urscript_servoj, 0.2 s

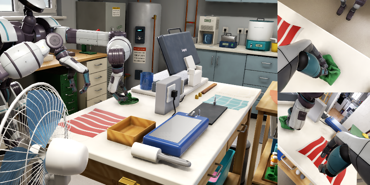R joints 83 53 -43 127 55 -90 44, 661 -189 1010, 0 0 -100, 97 23 0, 23, tips 22 36 153, 30 79 154, 6 79 154. L joints 118 25 -94 88 83 -94 -53, 763 91 925, 29 66 -69, 33 60 72, 0, tips 20 -49 154, 29 -66 155, 6 -65 155. Torso joints 409. Base. Camera 1574 -1301 1417, -44 85 -28, 88 47 4
servoj([1.4461, 0.9208, -0.7472, 2.2129, 0.9513, -1.5673, 0.7602]) # right
rq_move(207) # right
set_thumb([0.022, 0.036, 0.153]) # right
set_index([0.030, 0.079, 0.154]) # right
set_middle([0.006, 0.079, 0.154]) # right
servoj([2.0549, 0.4361, -1.6323, 1.5368, 1.4440, -1.6326, -0.9285]) # left
rq_move(255) # left
set_thumb([0.020, -0.049, 0.154]) # left
set_index([0.029, -0.066, 0.155]) # left
set_middle([0.006, -0.065, 0.155]) # left
set_torso([0.409])
set_base([0.000, 0.000, 0.0000])

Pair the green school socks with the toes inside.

servoj([1.4450, 0.9219, -0.7468, 2.2131, 0.9515, -1.5661, 0.7600]) # right
set_index([0.030, 0.080, 0.154]) # right
servoj([2.0645, 0.4184, -1.6446, 1.5377, 1.4559, -1.6270, -0.9100]) # left
set_thumb([0.025, -0.083, 0.140]) # left
set_index([0.029, -0.044, 0.145]) # left
set_middle([0.007, -0.054, 0.149]) # left
set_base([0.000, 0.000, -0.0004])
